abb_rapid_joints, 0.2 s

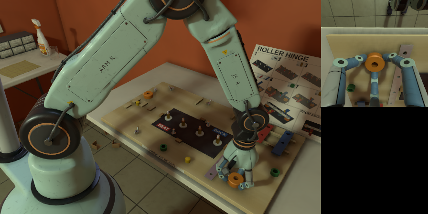R joints 43 35 113 11 26 -110, 313 -313 39, 0 -1 -100, 53 85 -1, 42, tips 0 -28 146, 25 14 146, -25 15 146. Torso joints 279. Base. Camera -188 -453 650, 62 54 -57, 64 -77 -4
MoveAbsJ [42.5,35.0,113.1,11.0,26.4,-110.3], vmax, fine, tool0;
g_MoveTo 41.5;
Set_thumb [0.0,-28.3,146.2];
Set_index [25.4,14.5,146.2];
Set_middle [-24.8,14.7,146.4];
Set_torso [278.9];
Set_base [0.0,0.0,0.0];

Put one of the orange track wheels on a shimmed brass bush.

MoveAbsJ [42.6,32.3,113.4,10.2,28.9,-109.4], vmax, fine, tool0;
g_MoveTo 26.8;
Set_thumb [0.0,-16.2,141.6];
Set_index [9.2,5.2,139.5];
Set_middle [-8.9,5.2,139.7];
Set_base [-0.2,0.1,0.0];
